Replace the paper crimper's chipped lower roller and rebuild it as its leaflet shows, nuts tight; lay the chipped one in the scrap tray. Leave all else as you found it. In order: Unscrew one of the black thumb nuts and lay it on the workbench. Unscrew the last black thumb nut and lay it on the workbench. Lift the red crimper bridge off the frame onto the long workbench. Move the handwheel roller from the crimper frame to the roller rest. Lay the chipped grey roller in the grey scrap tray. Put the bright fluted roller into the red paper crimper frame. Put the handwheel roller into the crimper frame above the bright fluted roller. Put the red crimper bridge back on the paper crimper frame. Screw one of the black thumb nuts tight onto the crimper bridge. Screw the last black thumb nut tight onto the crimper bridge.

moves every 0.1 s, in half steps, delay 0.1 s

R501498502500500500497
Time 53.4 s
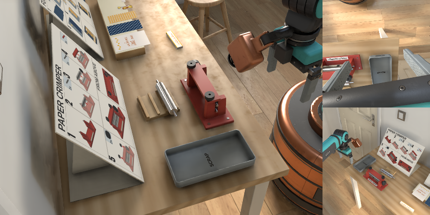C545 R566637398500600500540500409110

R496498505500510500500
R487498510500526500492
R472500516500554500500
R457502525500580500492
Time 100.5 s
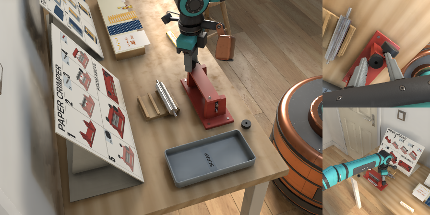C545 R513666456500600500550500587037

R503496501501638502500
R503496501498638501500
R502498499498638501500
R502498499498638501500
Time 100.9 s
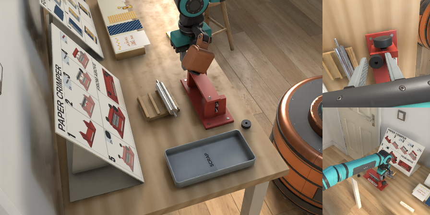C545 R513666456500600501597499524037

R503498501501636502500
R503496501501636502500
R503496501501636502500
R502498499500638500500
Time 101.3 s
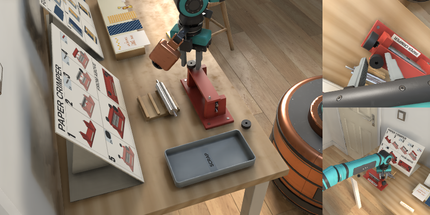C545 R513666456501600500585500447037

R502498499500638500500
R502498499500638500500
R502498499501636502500
R503496501501636502500
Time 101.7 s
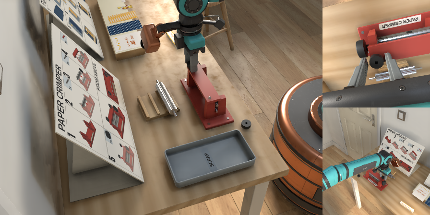C545 R513666456501600500519499402037

R502498499501636502500
R502496499500638500500
R502498499500638500500
R502498499500638500500
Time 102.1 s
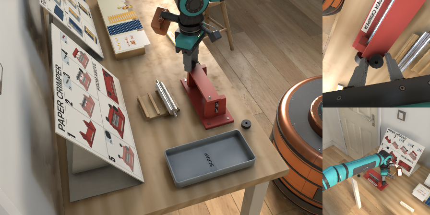C545 R513666456500600499443500418037

R503498501500638500500
R502498499500638500500
R503498501500636500500
R502498499499636498500
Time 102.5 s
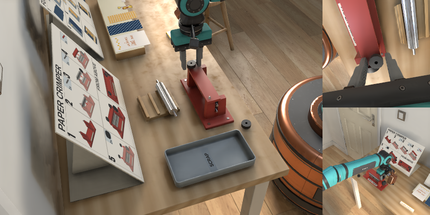C545 R513666456499600499401499485037

R502498499499636498500
R502496499499636498500
R503498501500606500500
R503496501500562500500
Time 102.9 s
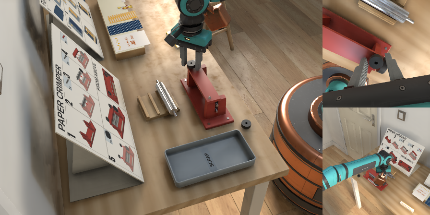C545 R513666456500600500421500561037

hold
hold
hold
R502498499500500500479
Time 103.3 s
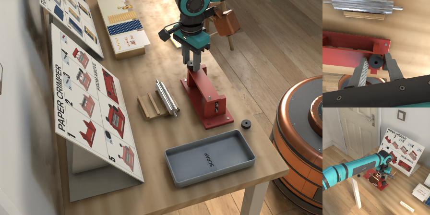C545 R513666456500600500440500580037

hold
hold
hold
R502498499500498500500
R502498499500466500500
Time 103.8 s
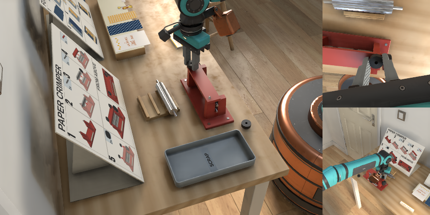C545 R513666456500600500440500580026

R502498499500424500500
R502498499500386500500
R503498501500368500500
R503498501500364500500
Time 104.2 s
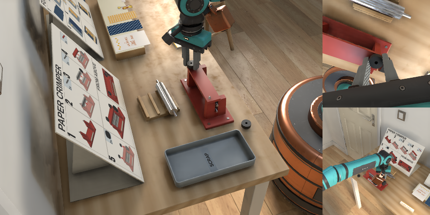C545 R513666456500600500417500555026

R503498501500362500500
R502498499500362500500
R502498499500362500500
R502498499500362500500
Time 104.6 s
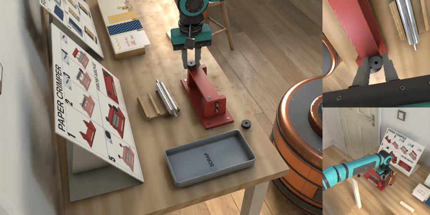C545 R513666456500600499402500478026

R503498501500362500500
R503498501500362500500
R503498501500364500500
R503498501500364500500
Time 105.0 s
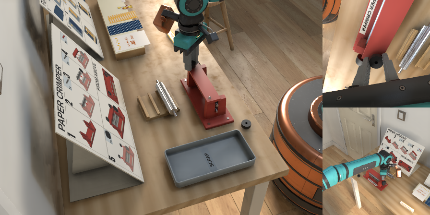C545 R513666456501600500449500414026

R503498501500364500500
R503498501500362500500
R503498501500362500500
R503498501500362500500
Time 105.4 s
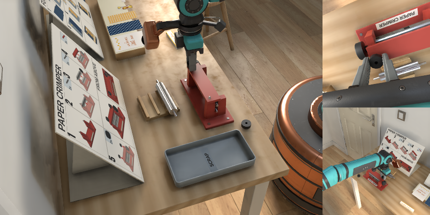C545 R513666456501600500526500404026

R503498501500362500500
R503498501500362500500
R503498501500364500500
R503498501500364500500
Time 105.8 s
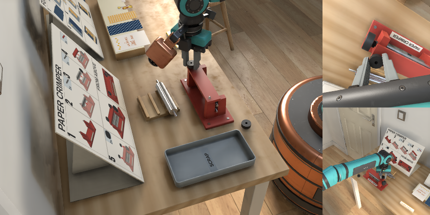C545 R513666456500600501588500453026

R503498501500364500500
R501498502500362500500
R501498502500362500500
R501498502500362500500
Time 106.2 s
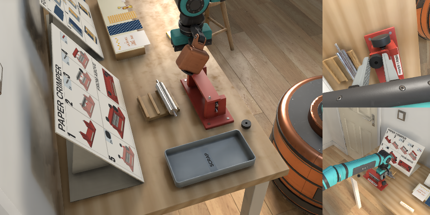C545 R513666456500600500595500531026

R501498502500362500500
R503498501500380500500
R503498501500422500500
R503498501500464500515
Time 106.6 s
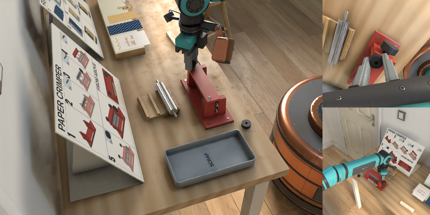C545 R513666456499600500544500590026

R501498502500490500511
hold
hold
R502498499500518500500
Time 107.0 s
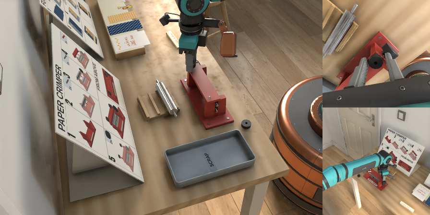C545 R513666456500600500529500596037

R502498499500558500500
R502498499500600500500
R502496499500628500500
R502496499500636500500
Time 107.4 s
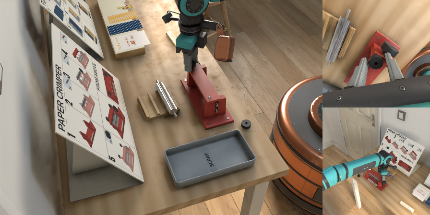C545 R513666456500600500553500585037

R503496501500638500500
R503498501500638500500
R503498501500638500500
R503498498501636502500
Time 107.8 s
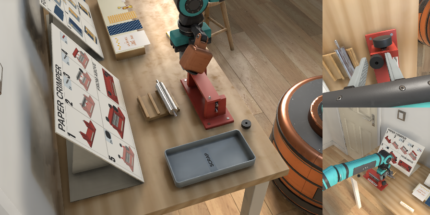C545 R513666456501600501598499520037

R503498498501636502500
R503498498501636502500
R503496501499638503500
R503496501499638503500
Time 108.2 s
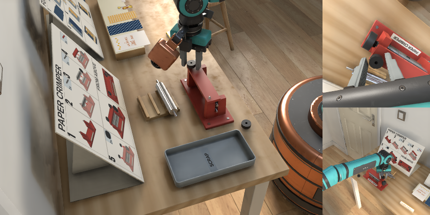C545 R513666456501600500582499443037

R503496501501638502500
R502498499500638500500
R502498499500636500500
R502498499500636500500
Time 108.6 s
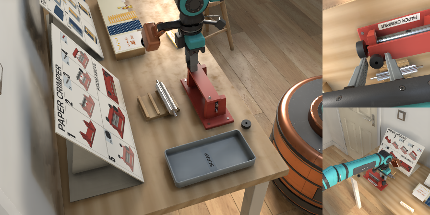C545 R513666456501600500515500401037

R502496499500636500500
R502498499500638500500
R500498500500638500500
R503498501502638499500
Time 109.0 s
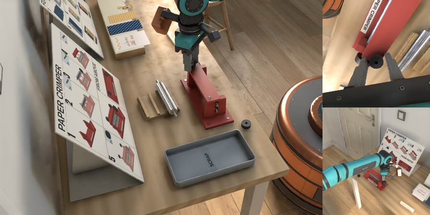C545 R513666456500600499439499420037

R503498501502638499500
R502498499502636499500
R502498499500636500500
R502496499500636500500
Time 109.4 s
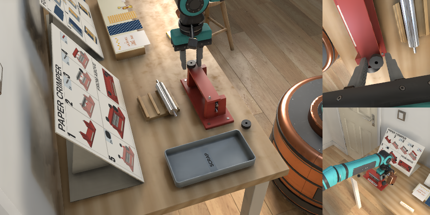C545 R513666456500600500401500489037

R503496501500638500500
R503496501500632500500
R500498500500598500500
hold
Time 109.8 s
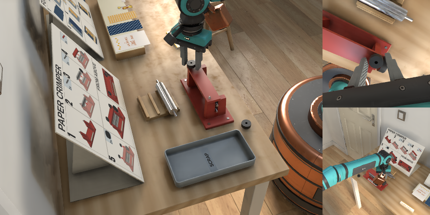C545 R513666456499600500423500564037

hold
hold
hold
R503498501500500500479
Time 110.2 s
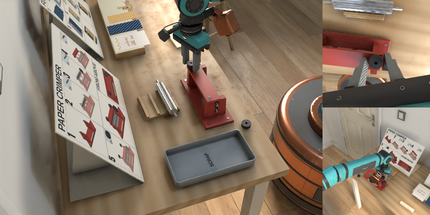C545 R513666456500600500440500580037

hold
hold
hold
R503498501500494500500
R503498501500460500500
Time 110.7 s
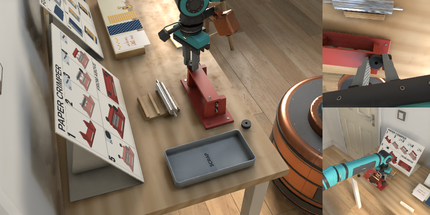C545 R513666456500600500440500580027

R503498501500416500500
R503498501500380500500
R503498501500366500500
R503498501500362500500
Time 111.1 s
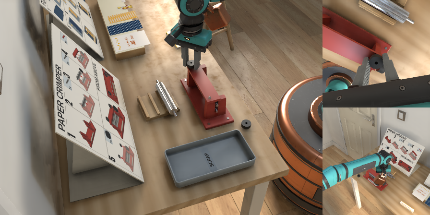C545 R513666456500600500410500543027

R503498501500362500500
R503498501500362500500
R501498502500362500500
R501498502500362500500
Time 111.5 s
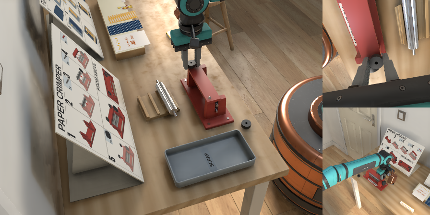C545 R513666456500600499406500465027

R501498502500362500500
R501498502500364500500
R501498502500364500500
R501498502500364500500
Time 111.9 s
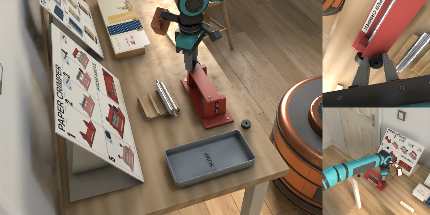C545 R513666456500600499461500408027

R501498502501362502500
R501498502501362502500
R500498500501362502500
R500498500500362500500
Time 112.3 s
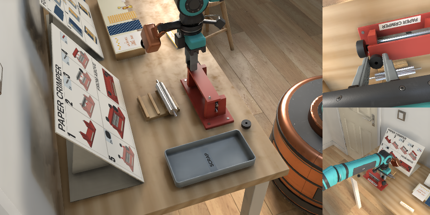C545 R513666456501600500540500408027

R500498500500362500500
R500498500500362500500
R500498500500364500500
R502498499500364500500
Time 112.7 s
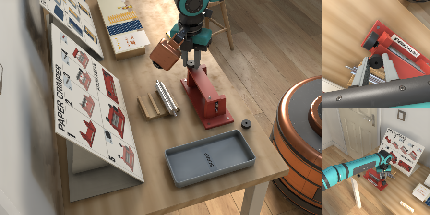C545 R513666456501600500594499466027

R502498499500362500500
R502498499500362500500
R502498499500362500500
R502498499500364500500
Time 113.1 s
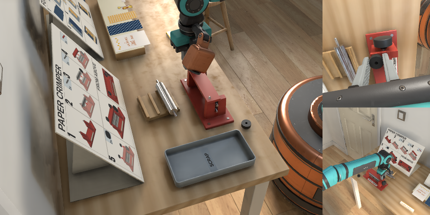C545 R513666456500600501590500544027

R503498501500362500500
R503498501500386500500
R503498501500430500500
R503498501500472500514
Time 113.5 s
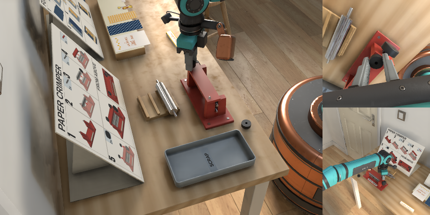C545 R513666456500600500536500593027

R503498501500494500510
hold
hold
R502496499500524500500
